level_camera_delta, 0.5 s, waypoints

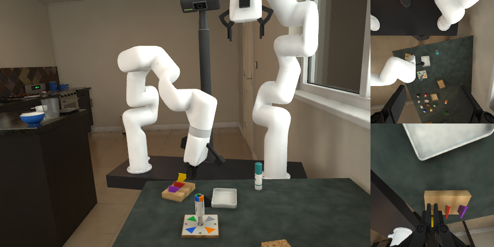R 2 380 896, -22 97 12, -49 -1 -87, 4. L 204 -77 922, 0 100 0, 96 0 -27, 89. Camera 454, -1 22 98, 100 6 0

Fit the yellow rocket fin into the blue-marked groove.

R515436479462544523496
